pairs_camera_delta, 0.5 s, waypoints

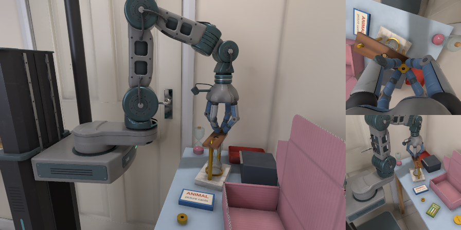R 173 44 732, 1 97 26, 68 -19 71, 21, tips 0 -20 157, 20 0 157, 0 20 157, -20 0 157. Base. Camera 406, 0 -97 -26

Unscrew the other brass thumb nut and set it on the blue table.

position x=+0 y=-1 z=+0 rotation rx=-0.2 ry=-64.0 rz=-16.8 grip=-15 thumb thumb_x=+0 thumb_y=+9 thumb_z=-4 index index_x=-14 index_y=+0 index_z=-7 middle middle_x=+0 middle_y=-14 middle_z=-7 ring ring_x=+14 ring_y=+0 ring_z=-7 | base forward=+0 left=+0 turn_left=+0.0
